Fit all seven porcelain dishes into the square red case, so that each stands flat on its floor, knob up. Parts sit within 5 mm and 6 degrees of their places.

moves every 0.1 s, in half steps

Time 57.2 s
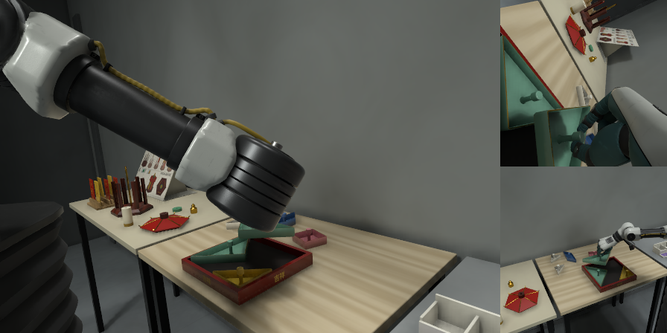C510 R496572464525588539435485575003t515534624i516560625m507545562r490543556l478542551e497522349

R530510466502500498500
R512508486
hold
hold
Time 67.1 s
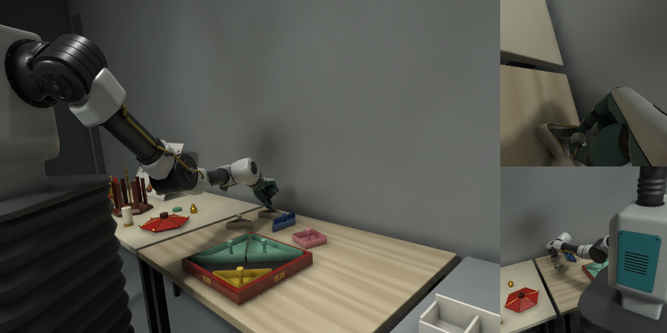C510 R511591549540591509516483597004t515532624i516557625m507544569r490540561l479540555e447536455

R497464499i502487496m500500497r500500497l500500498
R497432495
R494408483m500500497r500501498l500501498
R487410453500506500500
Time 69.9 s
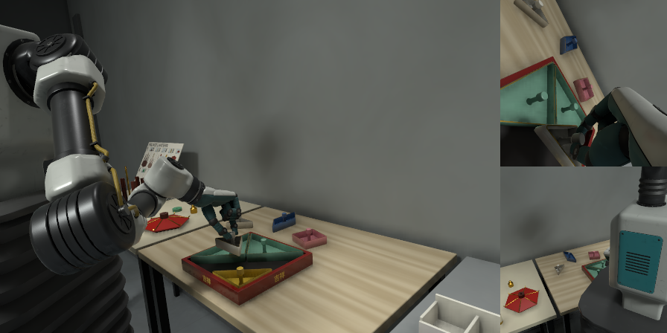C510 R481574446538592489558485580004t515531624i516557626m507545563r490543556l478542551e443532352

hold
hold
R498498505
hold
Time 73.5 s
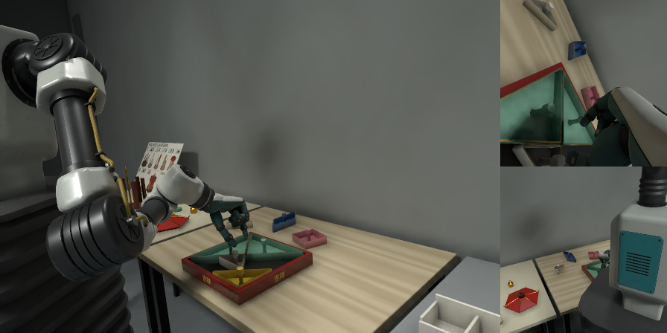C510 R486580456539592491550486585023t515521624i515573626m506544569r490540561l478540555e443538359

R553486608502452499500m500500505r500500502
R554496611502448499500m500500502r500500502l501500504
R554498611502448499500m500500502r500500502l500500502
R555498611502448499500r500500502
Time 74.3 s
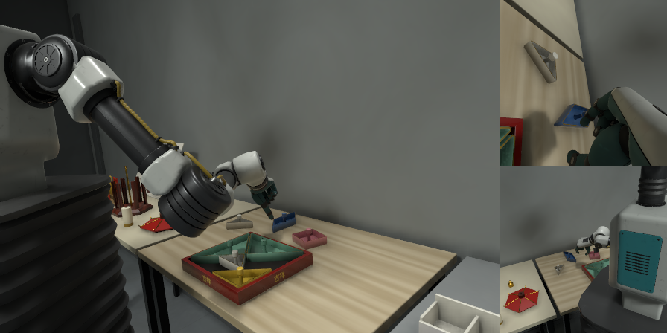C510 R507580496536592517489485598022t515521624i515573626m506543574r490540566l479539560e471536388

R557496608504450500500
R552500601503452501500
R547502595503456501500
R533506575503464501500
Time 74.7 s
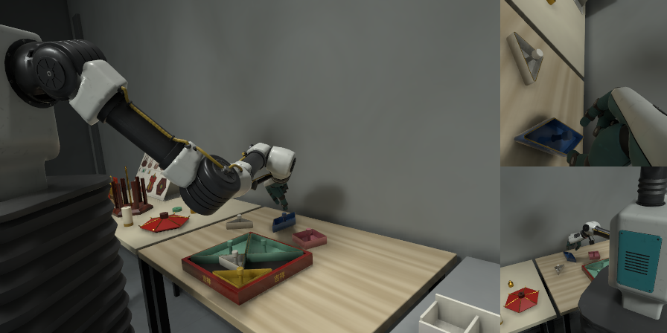C510 R518580516528591529460484590022t515521624i515573626m506543574r490540566l479539560e475536414

R519512551503476501500
R507514523500488500500
R499508507500496500500
hold
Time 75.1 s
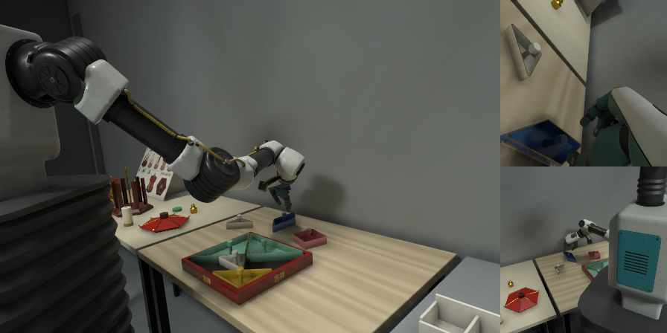C510 R521583524524591533450483585022t515521624i515573626m506543574r490540566l479539560e475533426

hold
hold
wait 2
R498494496
R497492495
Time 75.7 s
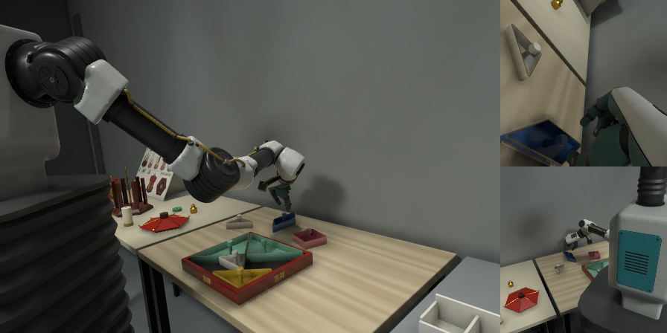C510 R521583524524591533450483585022t515521624i515573626m506543574r490540566l479539560e474533426

hold
hold
hold
R497512499t500505500i500494500
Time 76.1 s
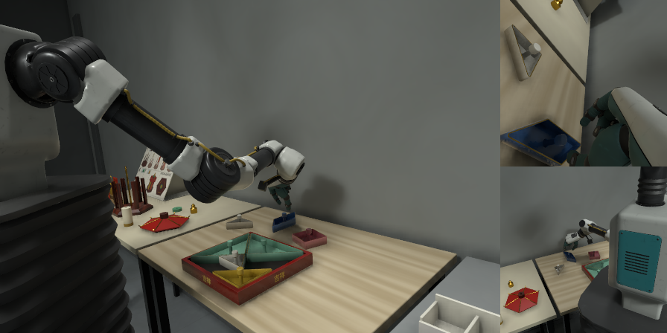C510 R521583523524591533450483585022t515521624i515573626m506543574r490540566l479539560e475533426

R496528502500498500500
R496536502i500494500
R496532502t500504500i500494500
R497522499i500494500
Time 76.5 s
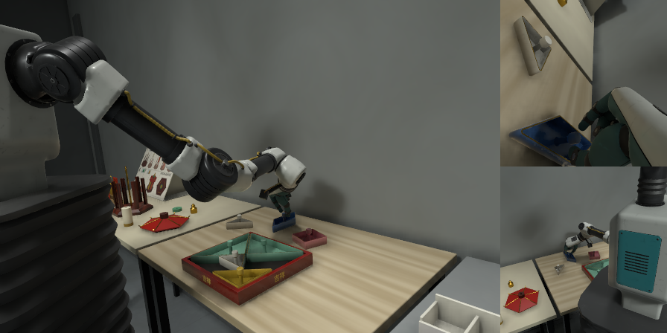C510 R521589524524591533449483584013t515526624i515566626m506543574r490540566l479539560e473534429

R496510497t500504500i500494500
Rt500504500i501494500
Rt500504500i501493500
R497496499t500504500i500499499
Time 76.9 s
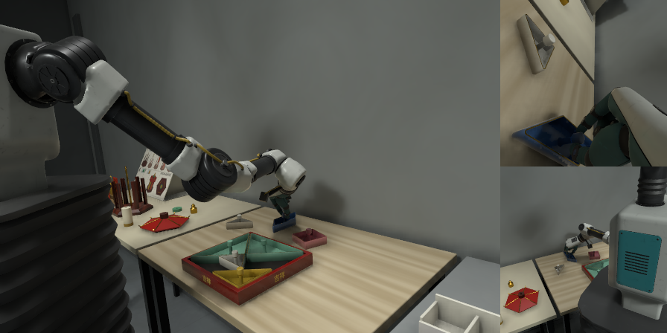C510 R521591524524591533449483584005t515531624i516559626m506543574r490540566l479539560e473534429

Rt500501500i500496499
Rt500506498i501492497m500500499r500500499l500500499
Rt501510497i502486496m500500497r500500497l501500497
Rt501513496i502486495
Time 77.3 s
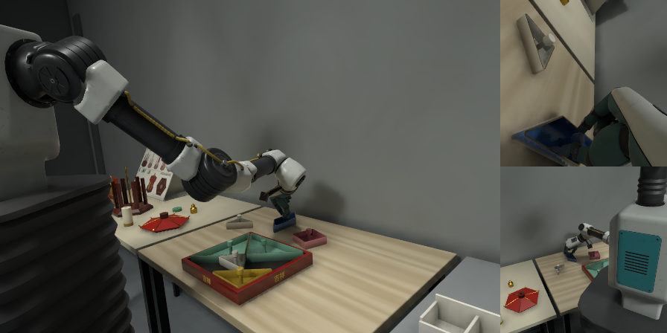C510 R521591524524591533449483584004t515531624i516557626m506544572r490540564l479539558e473534430

R497494499i502486495m500500497r500500497l501501497
R497480499t501513496m500500497r500500497l501500497
R497462499m500500497l500500498
R499434498m500500497r500500497l500500498
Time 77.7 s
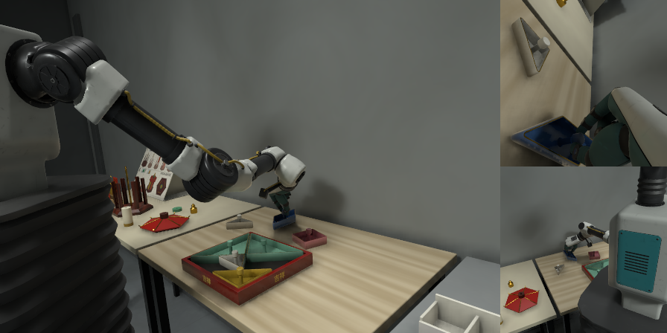C510 R521587524524591533449483584004t515531624i516557626m507544568r490540560l479539555e473534429

R498418496
R496416497m500500497r500501497l500501498
R496428497
R497456499m500500497l500501498
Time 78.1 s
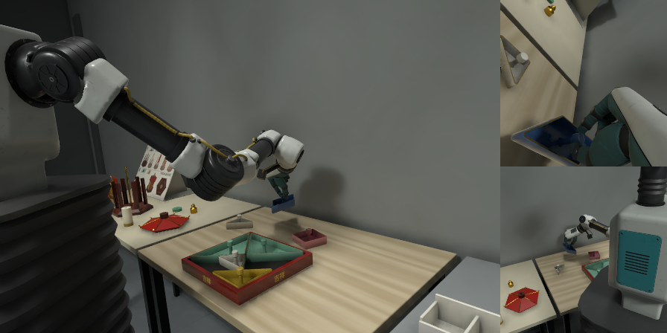C510 R521573523524591533449483584004t515531624i516557626m507544565r490541557l479540552e477532424

R497478499r499501499
hold
R497496499m500501498r500501499l500501499
hold
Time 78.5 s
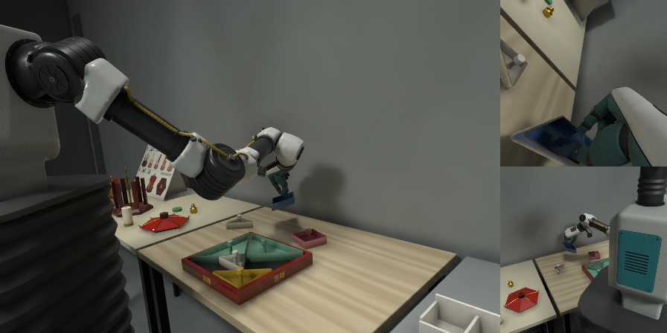C510 R521572524524591533449483585004t515531624i516557626m507545563r490542556l478541551e477531424

B499503495
Rr499501499 B498512482
B497525464
B496535449
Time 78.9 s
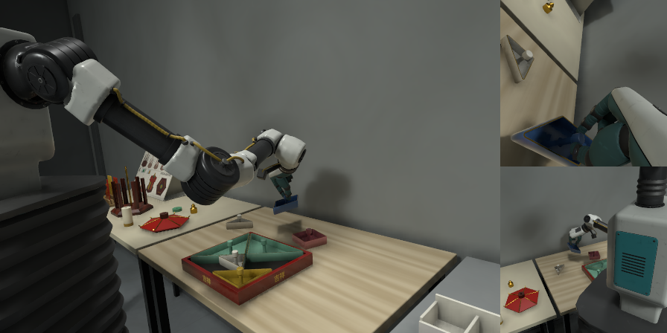C510 R522573513526592531456483588004t515531624i516557626m507545562r490543556l478542551e473531419

B495540441
B495541441
B496535449
B497525463
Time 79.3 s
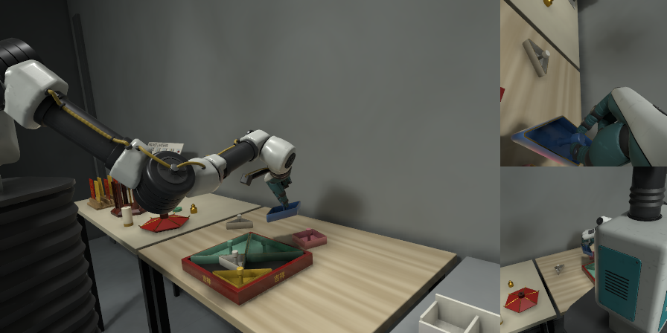C510 R518571491531591527470483594004t515531624i516557626m507545562r489543555l478542551e456531405

B499512482
hold
hold
hold
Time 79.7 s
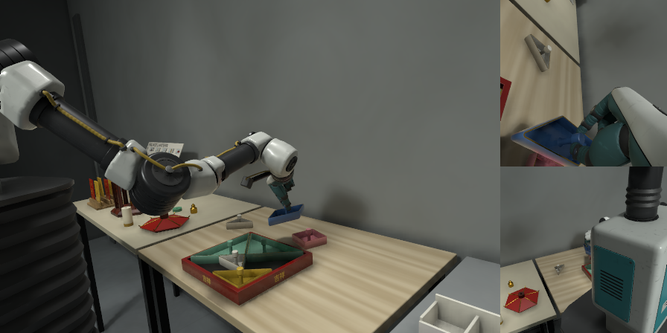C510 R520573488531591526472482594004t515531624i516557626m507545562r489543555l478542551e452531403

hold
hold
hold
hold
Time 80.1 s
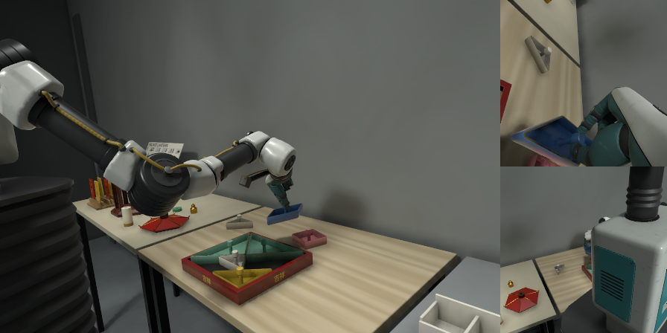C510 R519572489531591526472483594004t515531624i516557626m507545562r489543555l478542551e452531403

hold
hold
hold
R487494490500506500500
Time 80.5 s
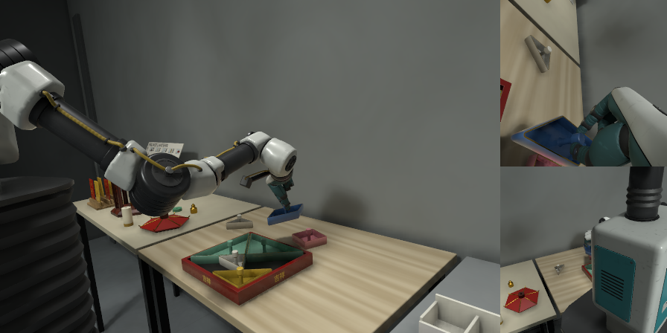C510 R519572489531591526472483594004t515531624i516557626m507545562r489543555l478542551e452531403

R473494480500516500500
R453496461499532498500
R434496445499544498500
R419496437499552498500
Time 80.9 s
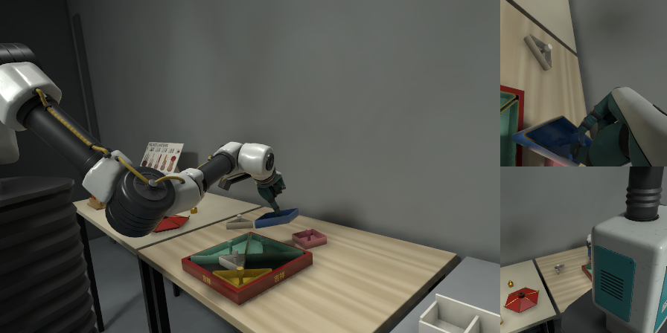C510 R510572480537591517494484599004t515531624i516557626m507545562r489543555l478542551e447535389

R415494435500554500500
R414494436500556500500
R414496434498558501500
R414496434498560501500
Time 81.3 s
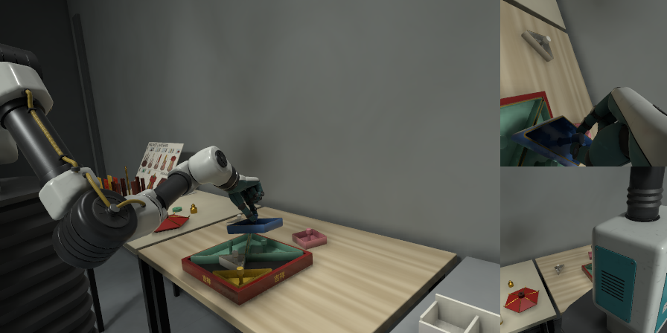C510 R494572467540592503530484594004t515531624i516557626m507545562r489543555l478542551e435540373

R415498432498560501500
R417498431497562500500
R417498431497562500500
R418500433497560500500
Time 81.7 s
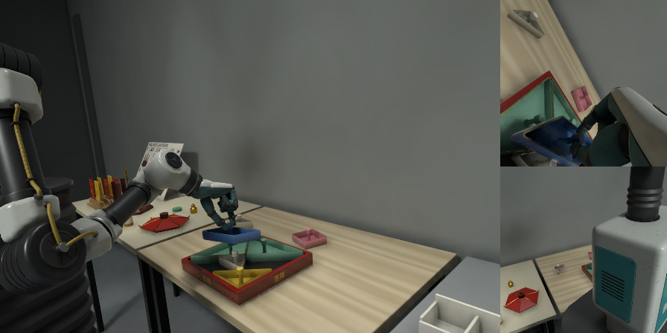C510 R478571453538592487565484575004t515531624i516557626m507545562r489543555l478542551e413549371

R425504438497554503500
R443510453497542503500
R463516471497528503500
R481514487
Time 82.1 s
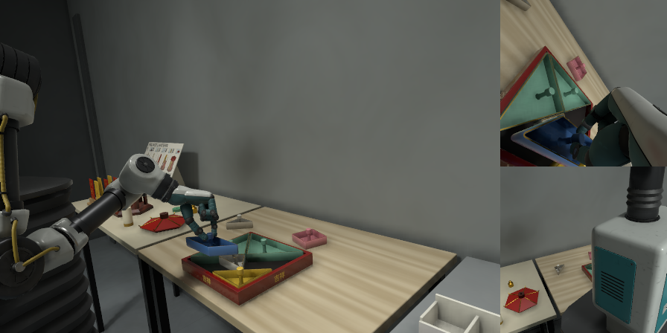C510 R468574443533592477581485556004t515531624i516557626m507545562r489543555l478542551e392554376

hold
hold
Rt501514496i502488496r500501500
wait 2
R498498504
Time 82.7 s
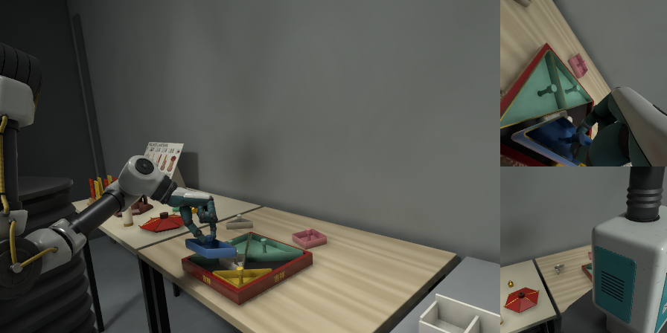C510 R467574443532592477582486556004t515532624i516557626m507545562r490543556l478542551e391554377

R499500506
hold
hold
hold
R500506503502504499500
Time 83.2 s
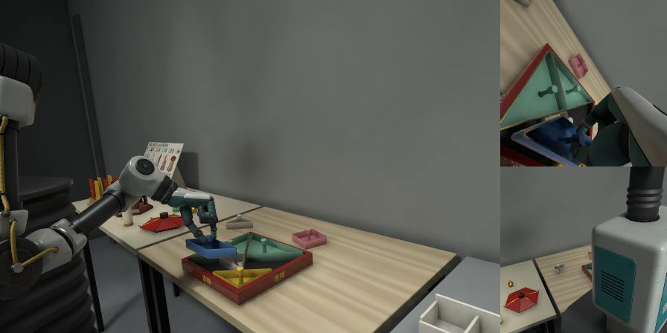C510 R468575444532592477582486556004t515532624i516557626m507545562r490543556l478542551e391554377

R501514504503506497500
R500522503
R500526503
R498532501
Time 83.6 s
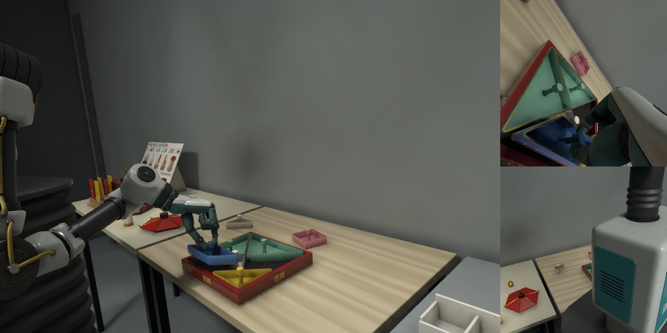C510 R468579444532592477583484553004t515532624i516557626m507545562r490543556l478542551e389554377

R498532501
R498532501
R498528501
R498522501
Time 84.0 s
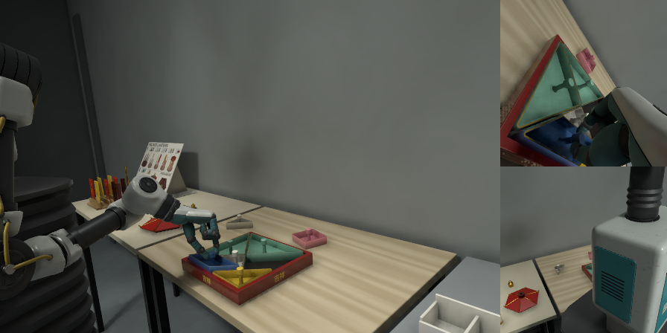C510 R468586444532592477583484553004t515532624i516557626m507545562r490543556l478542551e388554376

R498514501
R498504501502500499500
hold
hold
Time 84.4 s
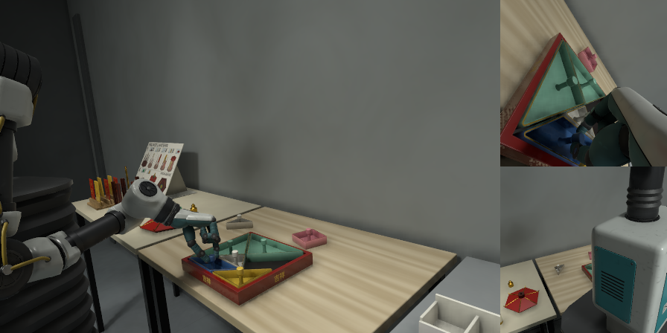C510 R468587444533592478583483553004t515532624i516557626m507545562r490543556l478542551e388554376

hold
Rt501510497i501490497
R500496503t500503499i500497499
R500494503t500499500i500501500
R500492503t500497500i500503500
R498480501t500495500i499505500
R499466508t500487500i499515499m500499505r500498504l500499504
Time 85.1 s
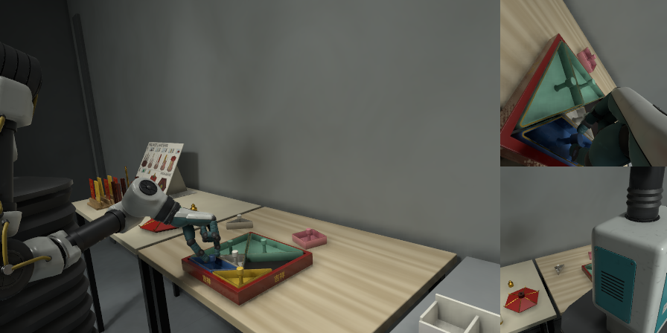C510 R468587444533592478583483553008t515529624i516560626m507545562r490543556l478542551e388554376

R506458542504494507500t500492500i499513499m500499504l500499503
R514460579507488515500t500497500i500508500m500499507r500498507l501498505
R521472607511484520500t500501500m500500506r500500504l501499502
R521488620512484521500m500500506r500500504l500500502
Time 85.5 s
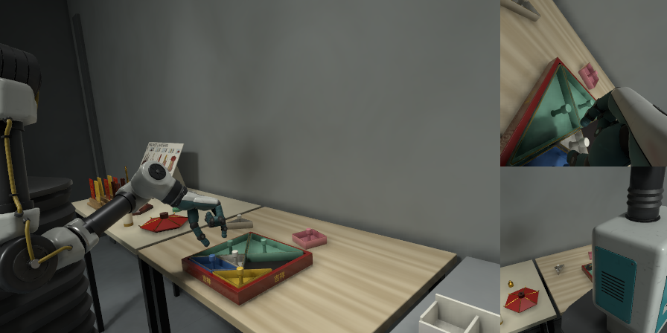C510 R470579456527595483581487558022t515521624i515573626m507543570r490541562l478540556e394557387

R524496626512484521500m499500504l500500502
R522496627511486520500r500500502
R521494626510488518500m500500501r500500502
R520496624508488516500l501500502
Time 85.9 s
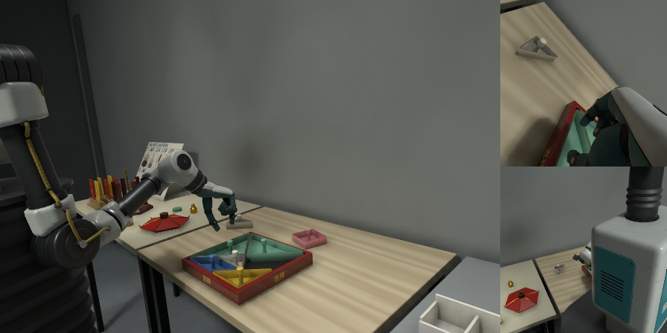C510 R474579481515599492576494565022t515521624i515573626m506543574r490541565l478540558e403557409

R522496624507490515500r500499501
R522496624509492514500
R521496626507492512500
R521496626506492511500
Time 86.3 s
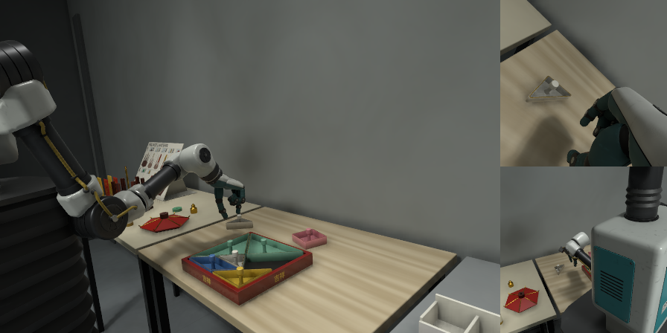C510 R478579506505600497572498569022t515521624i515573626m506543574r490540566l479539559e411550430

R519498620504494507500
R517502611504496505500
R512512581503498503500
R507518546
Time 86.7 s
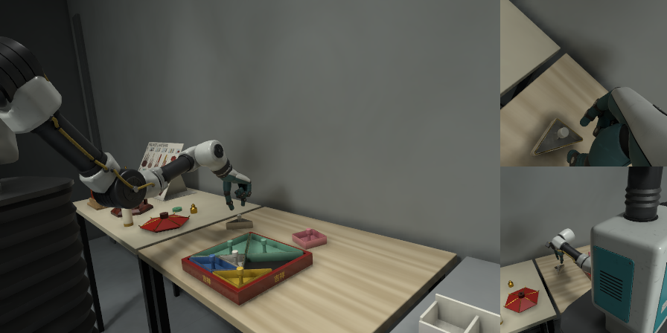C510 R482580526501600499570501571022t515521624i515573626m506543574r490540566l479540559e416539447

R501514517503500500500
R498504504
hold
hold
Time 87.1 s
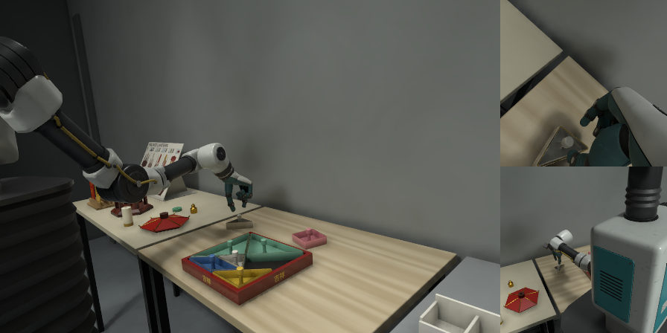C510 R483583530500600500570500572022t515521624i515573626m506543574r490540566l479540559e417538449

hold
hold
R497496497
hold
R497496497
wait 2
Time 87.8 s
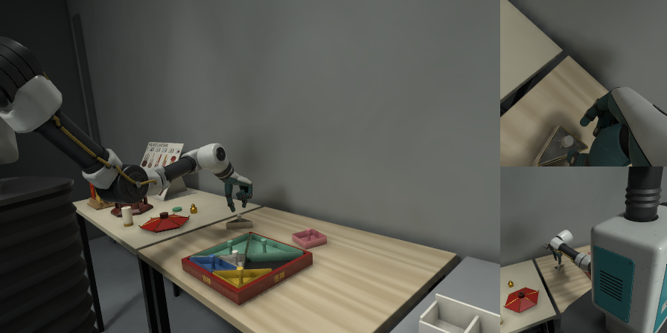C510 R483583529500600500570500572022t515521624i515573626m506543574r490540566l479540559e417538449

R497512500t500505500i500493499
R497526500
R497536500t500505500i500494500
R497532500t500504500i500496500
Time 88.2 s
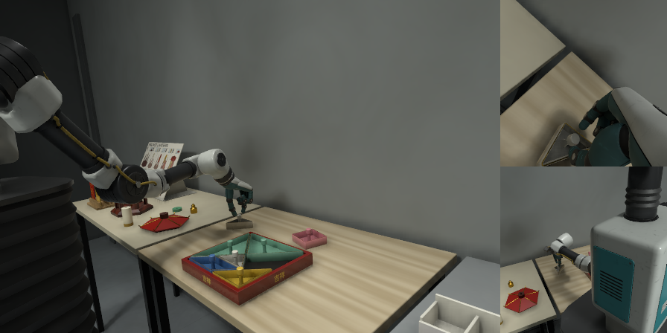C510 R482588529500600500570500572013t515527624i515566625m506543574r490540566l479540559e417538449

R499522498t500504500i500496500
R499510498t500504500i500495500
Rt500504500i500495500
R497498500t500504500i501495500
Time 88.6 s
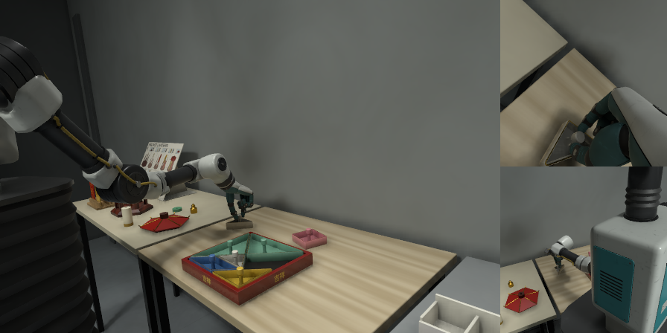C510 R483591529500600500570500572007t515531624i515561626m506543574r490540566l479540559e417538449

Rt500504500i501495500
Rt500501500i500498500
Rt500506498i500494498m500500499r500500499
Rt501511496i502490496m500500497r500500497l500500497
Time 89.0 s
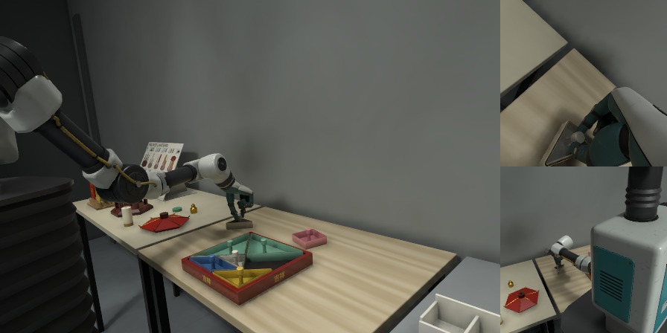C510 R483591529500600500570500572004t515532624i516559626m507544573r490540566l479540559e417538449

Rt501513496i502487495
R497494500i502488496m500500497r500500497
R497480500t501513496i502488496m500500497r500500497l501501498
R497460497m500500497l501501498
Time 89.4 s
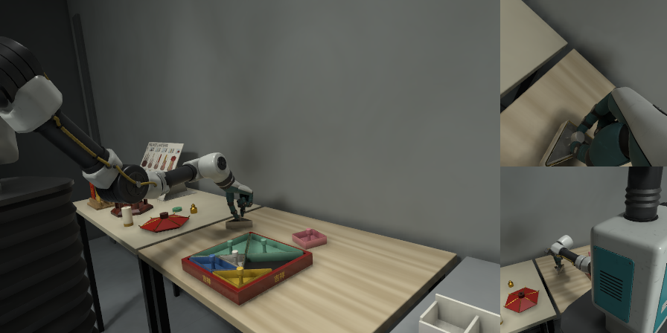C510 R483590529500600500570500572003t515533624i516558625m507544570r490540562l479540556e417538449

R501426492m500500497r500500497l501501498
R505404478500496500500m500500497l500500498
R518410443500486500500m500500497r500501497l500500498
R528440409500476500500
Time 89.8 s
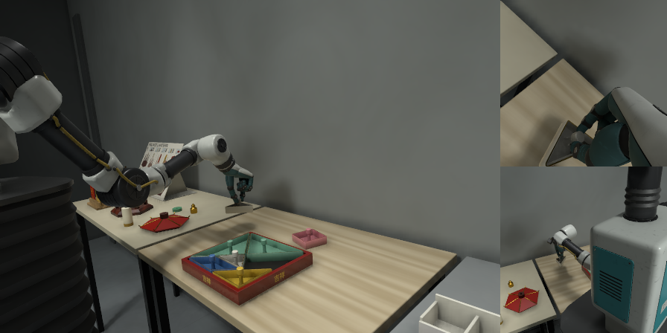C510 R484575525500600500567500574003t515533624i516558625m507544566r490540559l479541553e418540445

R538470386500470500500m500500497r500501498l500501498
R540486379500468500500
R540496376500468500500
R539496377500468500500t502513496m500501499r500501499
